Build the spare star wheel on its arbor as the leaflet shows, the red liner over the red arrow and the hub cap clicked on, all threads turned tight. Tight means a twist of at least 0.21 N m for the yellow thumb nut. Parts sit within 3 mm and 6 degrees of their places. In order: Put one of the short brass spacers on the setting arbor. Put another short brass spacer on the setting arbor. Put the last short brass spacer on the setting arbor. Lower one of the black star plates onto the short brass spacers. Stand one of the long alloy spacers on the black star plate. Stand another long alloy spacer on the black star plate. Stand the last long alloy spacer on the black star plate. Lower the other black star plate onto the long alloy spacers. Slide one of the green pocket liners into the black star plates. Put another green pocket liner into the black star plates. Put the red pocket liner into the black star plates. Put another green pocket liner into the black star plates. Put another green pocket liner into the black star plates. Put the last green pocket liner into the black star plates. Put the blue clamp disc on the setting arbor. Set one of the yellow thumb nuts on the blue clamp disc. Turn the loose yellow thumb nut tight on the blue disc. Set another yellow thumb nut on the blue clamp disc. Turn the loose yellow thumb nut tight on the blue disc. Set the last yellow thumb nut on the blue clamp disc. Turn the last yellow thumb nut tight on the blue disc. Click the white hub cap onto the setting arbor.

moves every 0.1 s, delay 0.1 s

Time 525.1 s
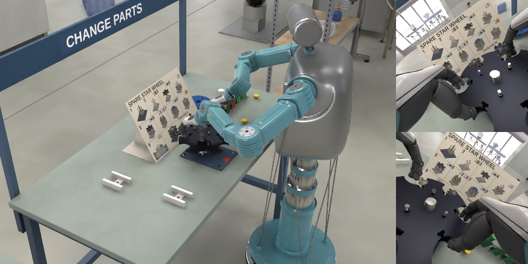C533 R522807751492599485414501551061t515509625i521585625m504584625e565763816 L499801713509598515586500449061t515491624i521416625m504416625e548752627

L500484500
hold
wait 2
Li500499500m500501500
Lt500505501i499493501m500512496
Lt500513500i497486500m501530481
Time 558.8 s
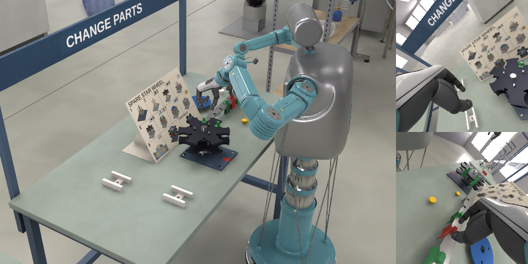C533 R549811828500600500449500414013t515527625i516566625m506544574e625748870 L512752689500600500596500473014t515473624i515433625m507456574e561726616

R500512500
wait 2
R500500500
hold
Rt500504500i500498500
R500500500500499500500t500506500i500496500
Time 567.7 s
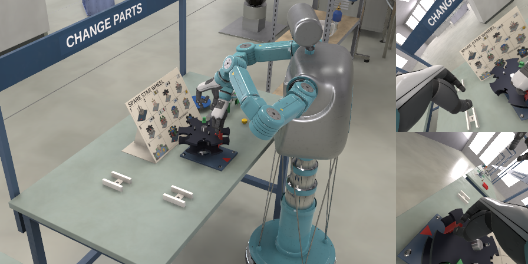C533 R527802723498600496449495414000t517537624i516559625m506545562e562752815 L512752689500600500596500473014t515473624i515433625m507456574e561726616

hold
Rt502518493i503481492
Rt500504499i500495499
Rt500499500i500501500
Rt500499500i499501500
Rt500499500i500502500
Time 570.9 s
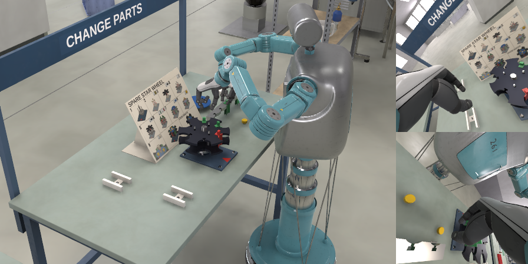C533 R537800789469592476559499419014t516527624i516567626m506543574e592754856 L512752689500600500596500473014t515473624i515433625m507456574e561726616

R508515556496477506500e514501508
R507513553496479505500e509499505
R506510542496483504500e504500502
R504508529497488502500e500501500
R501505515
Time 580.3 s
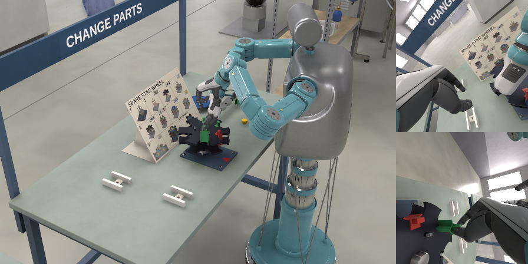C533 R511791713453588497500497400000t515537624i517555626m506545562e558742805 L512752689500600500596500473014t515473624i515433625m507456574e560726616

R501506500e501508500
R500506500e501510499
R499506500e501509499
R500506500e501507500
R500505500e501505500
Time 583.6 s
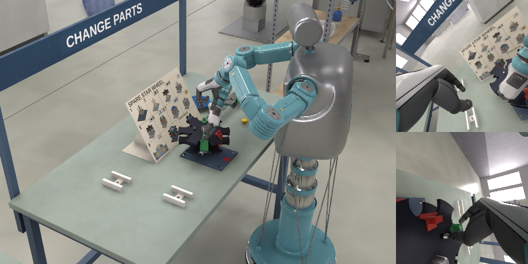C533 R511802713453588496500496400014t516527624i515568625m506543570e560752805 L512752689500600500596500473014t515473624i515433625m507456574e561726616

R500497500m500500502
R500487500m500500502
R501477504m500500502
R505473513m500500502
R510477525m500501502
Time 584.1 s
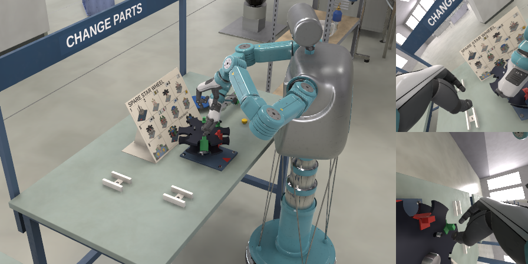C533 R512796714453588496500496400013t516527624i515567625m507543572e560749806 L512752689500600500596500473014t515473624i515433625m507456574e561726616

R515487538
R518496547e513495547
R519501550500499499500
R519502551500496498500
R519504551501492496500
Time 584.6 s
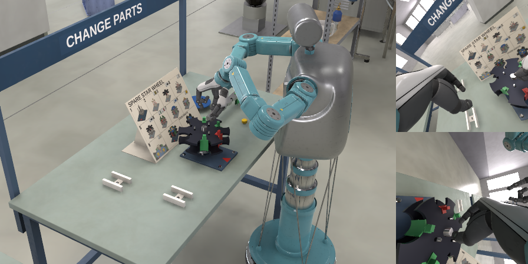C533 R521791736453588495501495400014t516527624i515567625m507543574e565745827 L512752689500600500596500473014t515473624i515433625m507456574e561726616

R517505552502489494500
R516506552502486492500
R516506551502484492500
R516506551502483492500
R516506551503482492500
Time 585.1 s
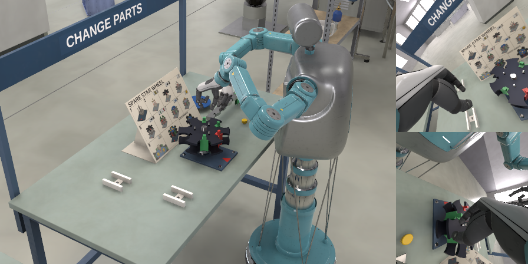C533 R530794763465593489523497403014t516527624i515567625m507543574e579746847 L512752689500600500596500473014t515473624i515433625m507456574e561726616

R515506551504482492500e517500515
R515507551504483492500
R515507551504483493500
R516507551505483493500
R516507551506483493500
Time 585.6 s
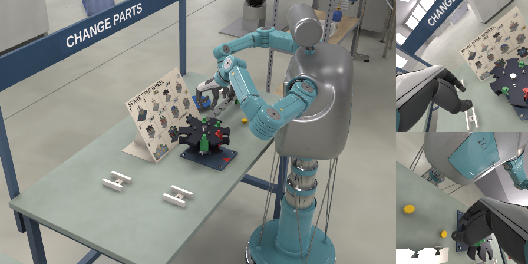C533 R540797790481597486552498415014t516527624i515567625m507543574e589747856 L512752689500600500596500473014t515473624i515433625m507456574e561726616

R516507551506483494500e507494506
R516507550506483494500e506493505
R516507550507483494500e505495504
R516508550507483495500e506497504
R515509551507484496500e508498505
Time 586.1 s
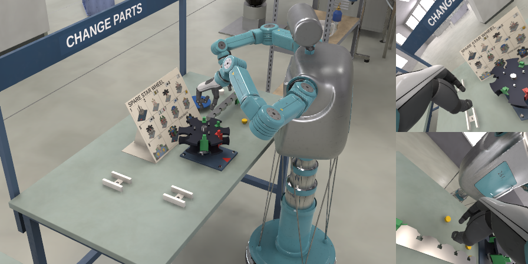C533 R549800816495600493575499434014t516527624i515567625m507543574e594745859 L512752689500600500596500473014t515473624i515433625m507456574e561726616

R514511551506487497500e508500505
R512514547505491497500e509501505
R509513537503494498500
R505510525
R502505512501499500500
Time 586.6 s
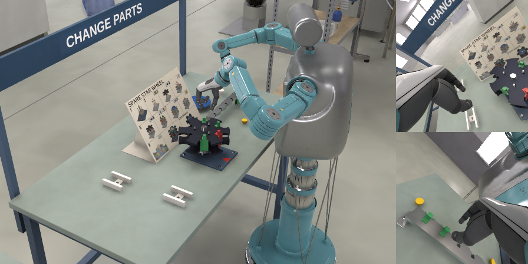C533 R556806840500600499586500448014t516527624i515567625m507543574e599745862 L512752689500600500596500473014t515473624i515433625m507456574e561726616

R501502504501499500500
hold
hold
R500504499
R500508499
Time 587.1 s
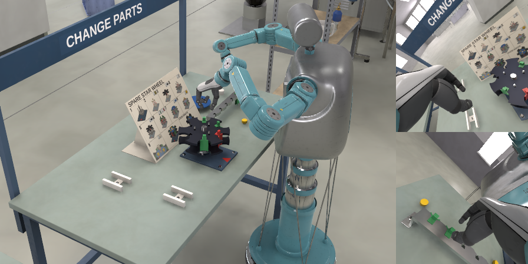C533 R556807842500600500586500449014t516527624i515567625m507543574e600745862 L512752689500600500596500473014t515473624i515433625m507456574e561726616

R500514499
R500518499
R500517500
R501512500
hold
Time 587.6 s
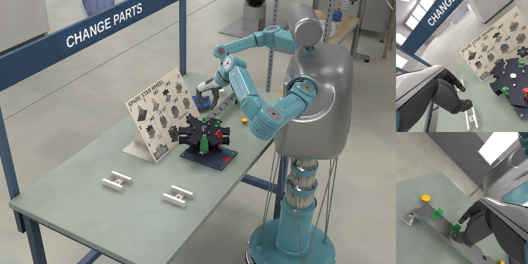C533 R556815841500600500586500449014t516527624i515567625m507543574e599749862 L512752689500600500596500473014t515473624i515433625m507456574e561726616

hold
R500500500
hold
Rt500501500i500498500
Rt499504500i500496500
Ri500496500
Rt500503500i500496500
Rt500503500i500496500
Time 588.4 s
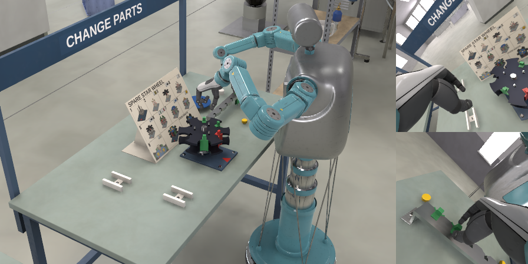C533 R556816841500600500586500449009t515530624i515564625m507543574e599749861 L512752689500600500596500473014t515473624i515433625m507456574e561726616

Rt500503500i500496500
Rt500503500i500495500
Rt500503500i501495500
Rt500503500i501495500
Rt500503500i500499500
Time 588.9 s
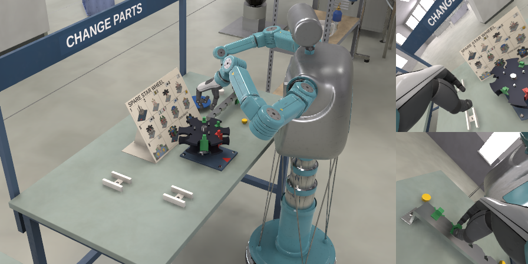C533 R556816841500600500586500449002t515534624i516558626m507544574e599749861 L512752689500600500596500473014t515473624i515433625m507456574e561726616

Rt501504499i501494498
Rt502515495i503483493m500500497
Rt503525489i505474487
Rt503527488i505473486m500500497
Rt503527488i505472486m500500497
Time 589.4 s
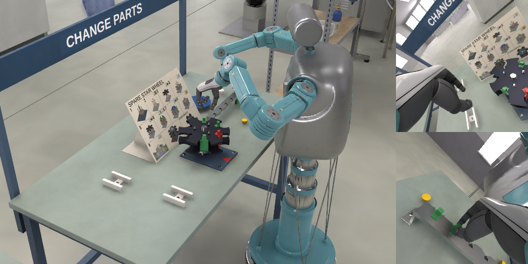C533 R556816841500600500586500449000t516536624i517555625m507544572e599749862 L512752689500600500596500473014t515473624i515433625m507456574e561726616

Rm500500497
Rm500500497
Rm500500497
hold
Rm500500497
R499498500
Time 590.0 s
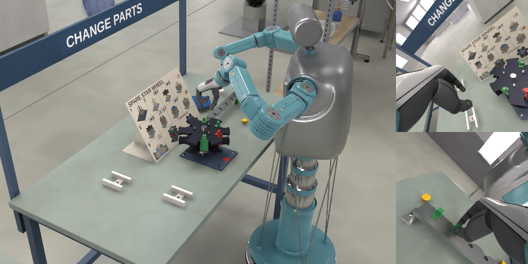C533 R556816841500600500586500449000t515537624i516555625m507544567e599749861 L512752689500600500596500473014t515473624i515433625m507456574e561726616

R499489500m500500497
R500477500
R500461500e502483504
R499451498500501500500m500501499e502478504
R496455488500507500500
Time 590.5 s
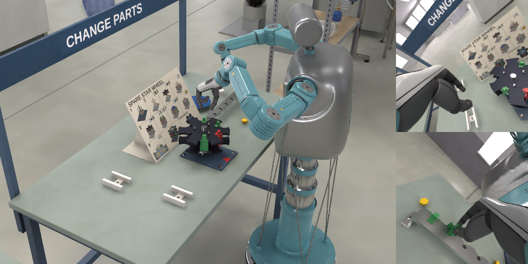C533 R556806841500600500586500449000t515536624i516555625m507544563e600745863 L512752689500600500596500473014t515473624i515433625m507456574e561726616

R492467476500514500500
R488480462500522499500
R485488452500528499500
R483492448499531500500e492498496
R482493447499532500500e495498497
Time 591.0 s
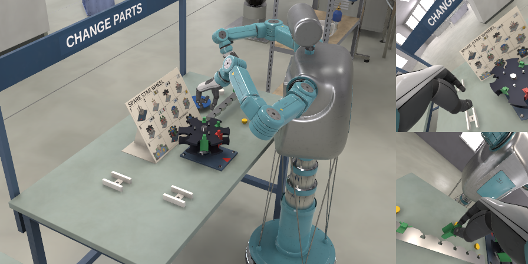C533 R551790826500600501567501426000t515536624i516555625m507545563e598740862 L512752689500600500596500473014t515473624i515433625m507456574e560726616

R483493448499532500500e494497497
R483493447499531500500e493497496
R483493447499531501500e490496494
R482493447499532501500e489494493
R483493447499532501500e485491490
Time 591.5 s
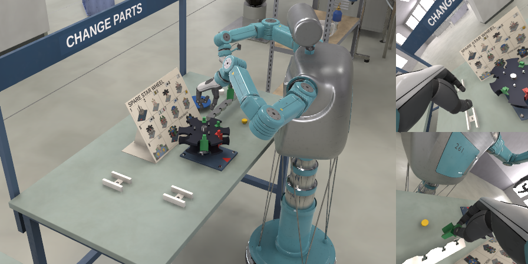C533 R542786799501600501516501401000t515536624i516555625m507545563e594738860 L512752689500600500596500473014t515473624i515433625m507456574e561726616

R482492447500531501500e481488487
R481493448499530501500e477484482
R480493448499528501500
R478493449499525501500
R477494449500522501500
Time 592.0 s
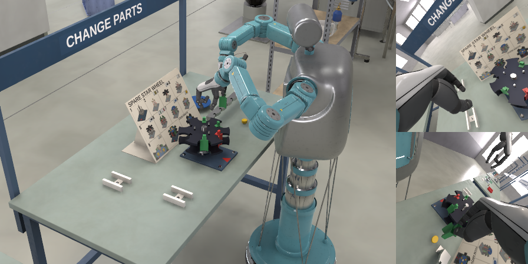C533 R532782771501600500462501408000t515536624i516555625m507545563e582731851 L512752689500600500596500473014t515473624i515433625m507456574e560726616

R475494450500520501500
R473494451500519501500e471486453
R470495453500518501500e474488450
R467496455500517501500e478492449
R463497459500516501500e481497447
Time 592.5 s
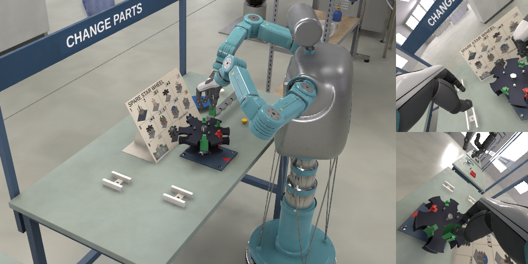C533 R519779745501600500431501427000t515536624i516555625m507545563e566723828 L512752689500600500596500473014t515473624i515433625m507456574e560726616

R459498462500514501500
R457499463500513502500e487516446
R460500466500512502500e490526447
R473509478500509501500
R486517490
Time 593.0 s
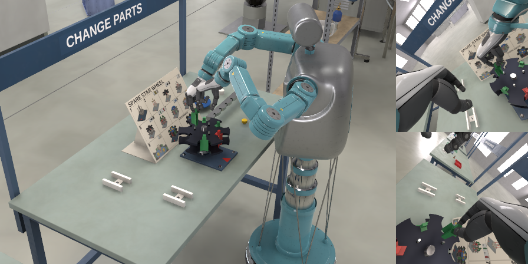C533 R499777725501600499415501447000t515536624i516555625m507545563e558728800 L512752689500600500596500473014t515473624i515433625m507456574e560726616

R494518498
R498515500500501501500
R499509500
hold
R500500500
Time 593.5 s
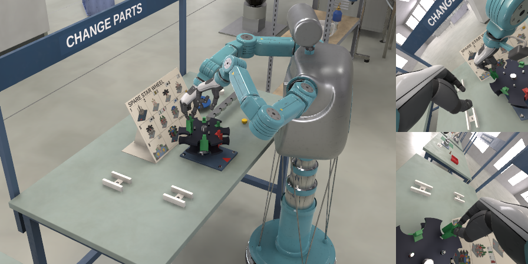C533 R495785722500600499413500451000t515536624i516555625m507545563e558733795 L512752689500600500596500473014t515473624i515433625m507456574e560726616

hold
R500500500
R500501501499501500500
R499503502497501500500
R499505502497501500500
R499505501t504527488i505473486
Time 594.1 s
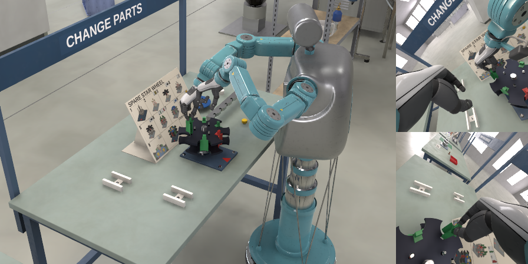C533 R495785723500600497412499452000t515536624i516555625m507545563e558734796 L512752689500600500596500473014t515473624i515433625m507456574e560726616

R500505500
R500506500e500507500
R500506500e500509500
R500506500e500508500
R500506500e500506500
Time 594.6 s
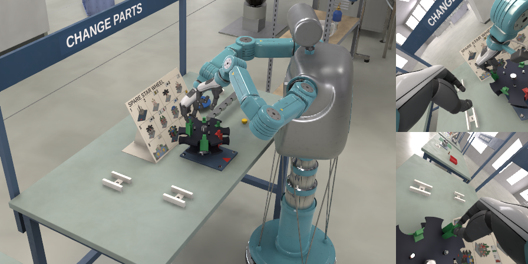C533 R495788723500600496412498452000t515537624i517555625m507545563e558737796 L512752689500600500596500473014t515473624i515433625m507456574e561726616

R500507500e501506501
R500508500
R500506500
R501506500
R500506500
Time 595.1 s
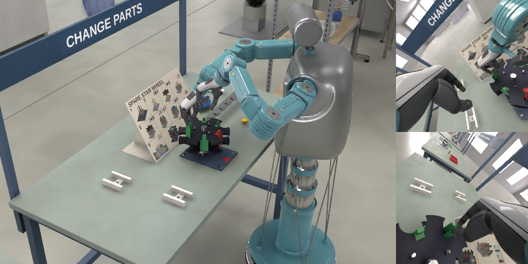C533 R495792723500600496412498452000t515536624i517555625m507545563e558740796 L512752689500600500596500473014t515473624i515433625m507456574e561726616

R500506500
R500506500
R500505500
R500505500
R500506500
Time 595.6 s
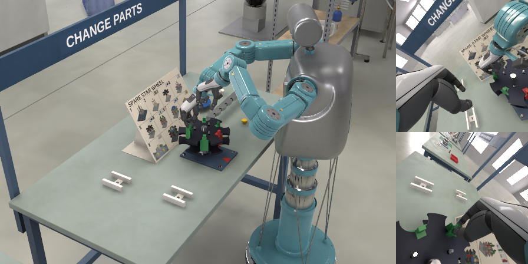C533 R495795723500600496412498452000t515536624i517555625m507545563e558741796 L512752689500600500596500473014t515473624i515433625m507456574e561726616

R500506500
R500506500t505527488
R500506500
R500506500
R500505500
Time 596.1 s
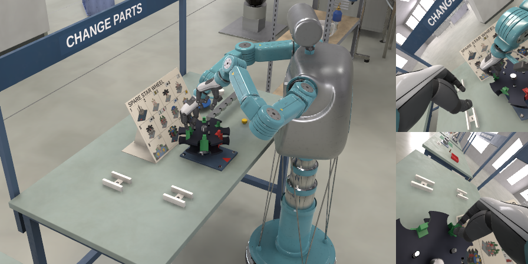C533 R495798723500600496412498452000t516536624i517555625m507545563e558743796 L512752689500600500596500473014t515473624i515433625m507456574e561726616

R501505500500500502500e501509503
R501506501499500503500e502512506
R501506501
R500505500
R500506499500500499500
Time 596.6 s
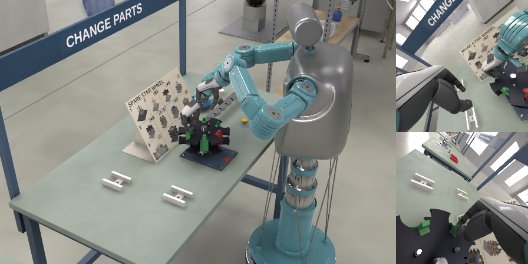C533 R495801723497600495412495452000t516536624i517555625m507545563e559747797 L512752689500600500596500473014t515473624i515433625m507456574e561726616

R499504499
R500502500
hold
hold
hold
hold
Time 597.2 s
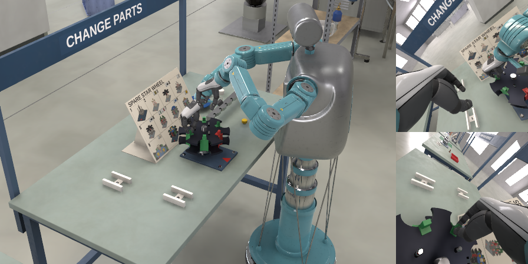C533 R495802723498600495412496452000t516536624i517555625m507545563e559748797 L512752689500600500596500473014t515473624i515433625m507456574e561726616

Rt503518493i503482492
Rt501504499i501496499
Rt500499500i500501500
Rt500499500i500501500
Rt500498500i499501500
Rt500498500i499502500
Rt500493500i499508499m500500502
Rt500492500i499510499m500497504
Rt500495500i500507500m500500505
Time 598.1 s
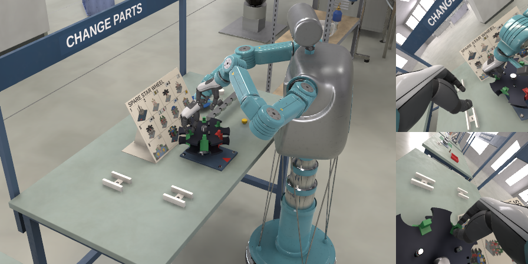C533 R495802723498600495412496452006t516532624i516560625m507545563e559748797 L512752689500600500596500473014t515473624i515433625m507456574e561726616

Ri500503500m500500504
Rm499502505
Rm499500506
hold
Rm500499503
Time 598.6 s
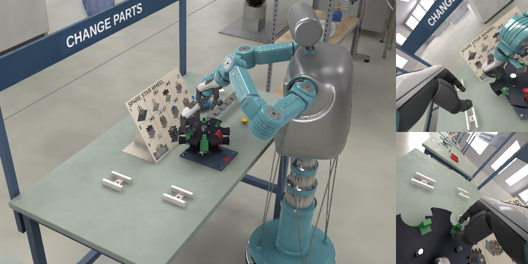C533 R495802723498600495412496452014t515527624i516567625m506544571e559748797 L512752689500600500596500473014t515473624i515433625m507456574e561726616

R500496500
R500486500
R502477503
R507474512
R514477523
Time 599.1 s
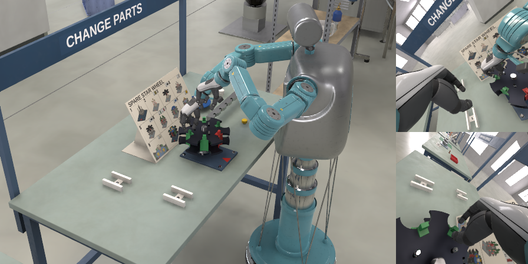C533 R495797723498600495412496452014t515527624i516567625m506543574e558746798 L512752689500600500596500473014t515473624i515433625m507456574e561726616

R522487535
R527496543500499500500e510496552
R528502546501496500500e515498554
R527504547501491500500e519499552
R526507548502483500500
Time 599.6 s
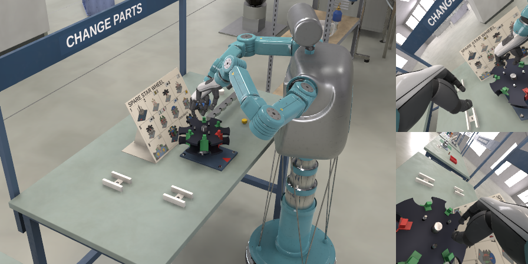C533 R508791744497600496414495449014t515527624i516567625m506543574e565742827 L512752689500600500596500473014t515473624i515433625m507456574e561726616

R525508549503477500500
R525508548503474501500
R524508548503473502500
R524508549503472502500
R524507549503472502500
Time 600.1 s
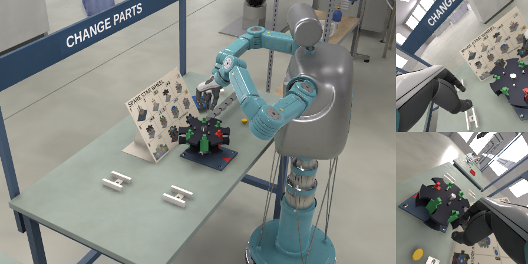C533 R520794767495600499439496421014t515527624i516567625m506543574e577743846 L512752689500600500596500473014t515473624i515433625m507456574e561726616

R524507548502473503500
R524508548502473503500
R525508549501473503500e530504520
R524508550501473503500
R524508550501473503500
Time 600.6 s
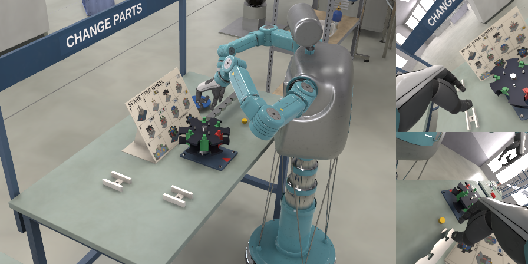C533 R533798792490599499484498401014t515527624i516567625m506543574e595746860 L512752689500600500596500473014t515473624i515433625m507456574e561726616

R524508549501473503500
R524508550500473503500
R524508550499473503500e518499507
R524507550499473503500e515497506
R524508550499473503500e513498505
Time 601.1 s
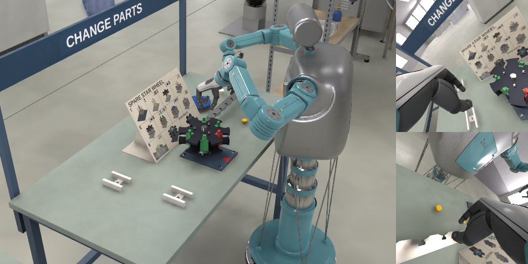C533 R546802818485599493533498405014t515527624i516567625m506543574e608747866 L512752689500600500596500473014t515473624i515433625m507456574e561726616

R524508550499473503500
R524508550499473503500
R524508550499473503500
R522507547498474502500
R517506538498480501500
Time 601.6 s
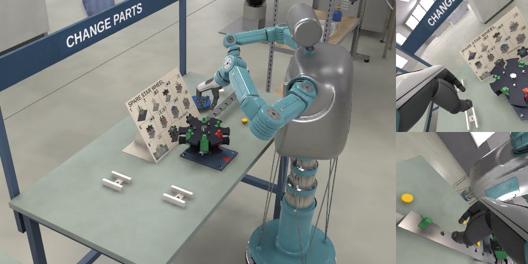C533 R559805843484597483573500432014t515527624i516567625m506543574e614747868 L512752689500600500596500473014t515473624i515433625m507456574e560726616

R512505526499486501500
R506503513
hold
hold
hold
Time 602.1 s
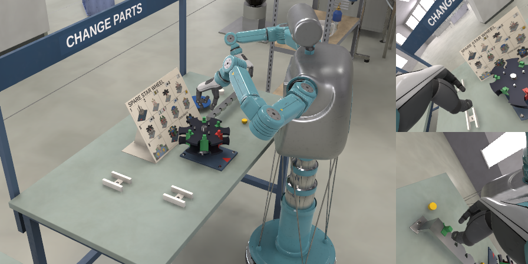C533 R564807855487596477586500449014t515527624i516567625m506543574e615747868 L512752689500600500596500473014t515473624i515433625m507456574e560726616

hold
R500504500500499500500
R500509500
R499515500e496503498
R499519500e496503498
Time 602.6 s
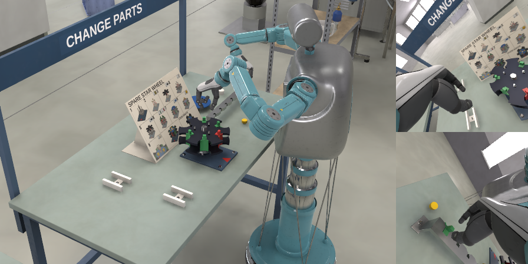C533 R564809855487597477587500450014t515527624i516567625m506543574e614748868 L512752689500600500596500473014t515473624i515433625m507456574e560726616

R500517500
R500512499500499500500
hold
hold
hold
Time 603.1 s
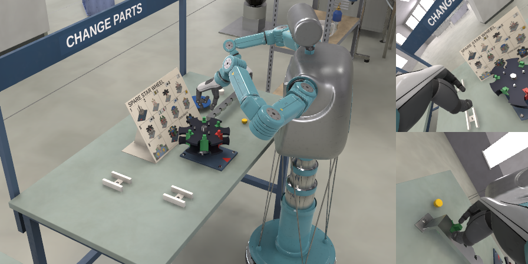C533 R564816854487596477587500451014t515527624i516567625m506543574e613750867 L512752689500600500596500473014t515473624i515433625m507456574e561726616

Rt500504500i500497500
hold
Rt500504500i500497500
Rt500504500i500497500
Ri500497500
Rt500503500i500496500
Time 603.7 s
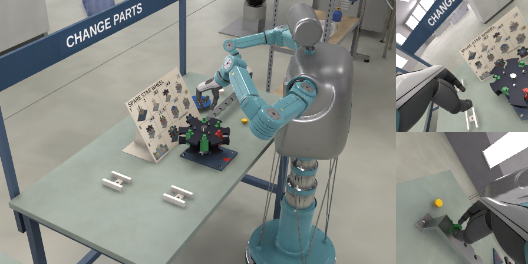C533 R564816854487597477587500451006t516532624i516563625m506543574e613750867 L512752689500600500596500473014t515473624i515433625m507456574e561726616

Rt500503500i500496500
Rt499503500i500496500
Rt499503500i500496500
Rt499504500i500496500
Rt501505498i501495498
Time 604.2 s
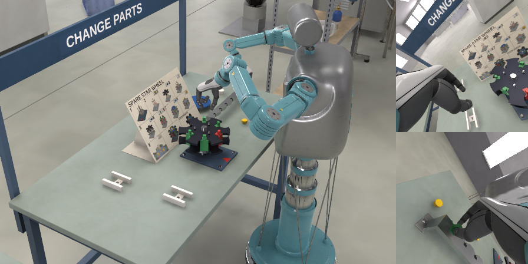C533 R564815854487597477587500451000t515535624i516558626m506543574e613750867 L512752689500600500596500473014t515473624i515433625m507456574e561726616

Rt502515494i503485494m500500498
Rt503525489i505476488m500500497
Rt503527488i505474487m500500497
Ri505474487m500500497
Rm500500497
Rm500500497
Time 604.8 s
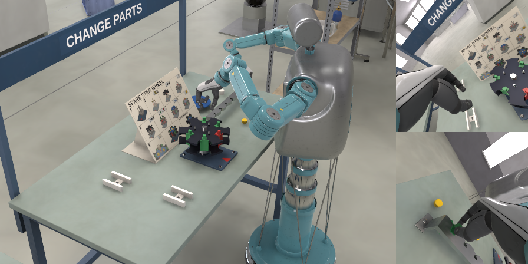C533 R564816854487597477587500451000t515538624i516556625m506544570e613750867 L512752689500600500596500473014t515473624i515433625m507456574e561726616

Rm500500497
hold
Rm500500497
R500495500
R500484500m500500497
R500470500
R500456500
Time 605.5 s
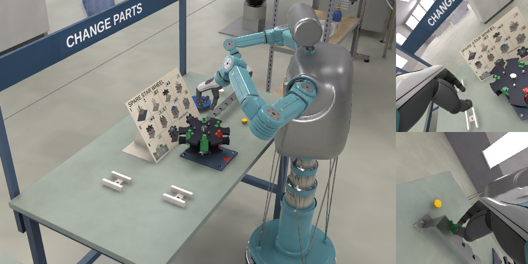C533 R564813855487597477587500451000t515538624i516556625m506544565e613749867 L512752689500600500596500473014t515473624i515433625m507456574e561726616

R498448498500504500500m500501499
R494448495500511500500
R490451490500520500500e505483503
R486453486500529500500
R483460482499535500500
